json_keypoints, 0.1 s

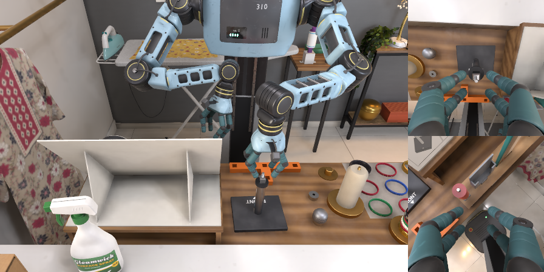R 307 -106 144, 27 -22 -94, -63 -78 0, 41, tips 19 -29 131, 19 28 131, -19 28 131, -19 -29 131. L 538 57 199, 1 -1 -100, 13 -99 1, 33, tips 19 25 131, 19 -24 131, -19 -24 131, -19 25 131. Base. Camera 1148 -25 780, -78 -11 -61, -12 99 -2
{"right": {"points": [274.7, -79.7, 256.4, 326.2, -82.0, 143.9, 287.9, -129.3, 143.7], "thumb": [18.6, -28.9, 131.1], "index": [18.6, 28.1, 131.4], "middle": [-18.6, 28.1, 131.4], "ring": [-18.6, -28.6, 131.2]}, "left": {"points": [535.9, 57.4, 319.2, 541.2, 30.1, 199.4, 534.2, 82.9, 199.0], "thumb": [18.6, 25.1, 131.0], "index": [18.6, -24.3, 131.3], "middle": [-18.6, -24.3, 131.3], "ring": [-18.6, 24.7, 131.1]}, "base": [0.0, 0.0, 0.000]}

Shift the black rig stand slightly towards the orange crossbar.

{"right": {"points": [274.7, -79.2, 256.9, 325.9, -81.0, 144.1, 287.3, -128.7, 144.1], "thumb": [18.6, -29.2, 131.2], "index": [18.6, 28.6, 131.4], "middle": [-18.6, 28.6, 131.4], "ring": [-18.6, -29.5, 131.4]}, "left": {"points": [538.4, 55.0, 297.6, 541.8, 28.5, 177.6, 534.4, 81.5, 177.6], "thumb": [18.6, 25.0, 130.3], "index": [18.6, -24.7, 131.4], "middle": [-18.6, -24.7, 131.4], "ring": [-18.6, 24.9, 131.4]}, "base": [0.0, 0.1, 0.000]}
